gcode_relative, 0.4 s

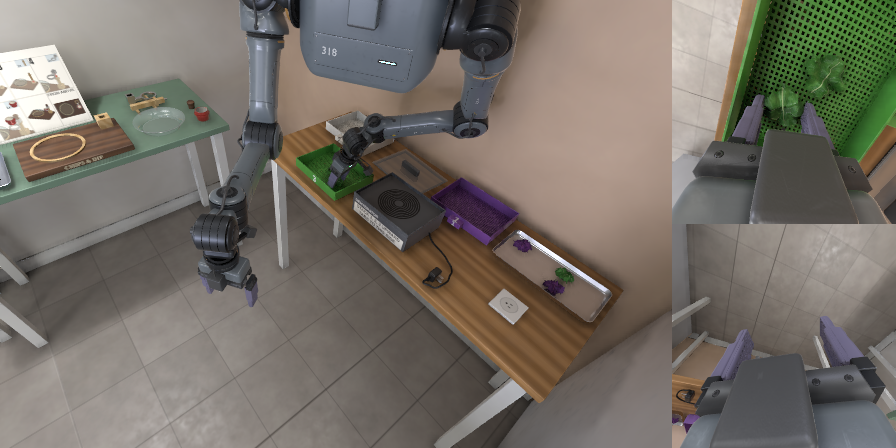R 516 -147 160, 0 0 -100, 0 -100 0, 94. L -116 -76 33, -12 -27 -96, -92 40 0, 53. Base. Camera 882 163 876, -67 -15 -73, -29 95 7

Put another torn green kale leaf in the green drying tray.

T2 G91 G1 X-0.4 Y0.0 Z-0.6 A0.0 B0.0 C0.0 S67.4
